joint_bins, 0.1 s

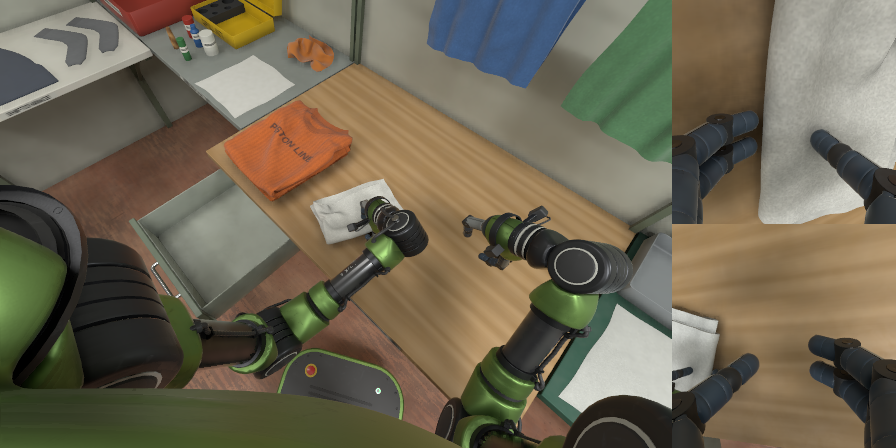R joints 13 -4 144 45 -97 130, 449 -205 980, 35 7 -93, -51 -82 -26, 39, tips 0 -28 145, 12 27 146, -12 28 147. L joints -39 7 101 -55 -89 -114, 518 37 827, 24 19 -95, 77 56 31, 41, tips 0 30 146, 12 -28 147, -12 -29 147. Torso joints 568. Base. Head 15 60. Camera 97 16 1557, 48 13 -87, 26 -97 0

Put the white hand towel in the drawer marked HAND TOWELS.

128 128 128 128 128 128 79 128 128 128 128 128 128 128 128 128 128 128 127 128 129 129 84 128 128 128 128 128 128 128 128 128 128 128 128 128 128 128
